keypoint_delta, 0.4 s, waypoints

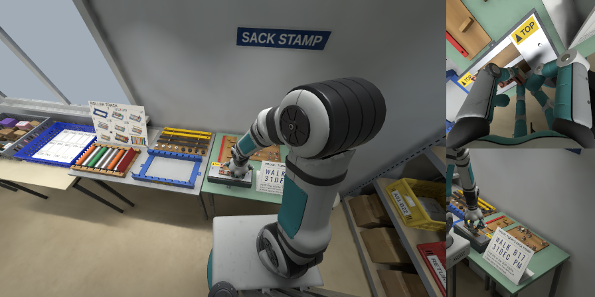R 82 731 411, 3 99 15, -17 15 -97, 17, tips 0 -23 147, 26 -9 109, 7 11 147, -8 11 147, -26 -8 108. Base. Camera 851, 0 78 62, 100 0 0

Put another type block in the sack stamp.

R498518501497501488502497517t500509496i500500501m497493496r503494497l500500500 B500500500
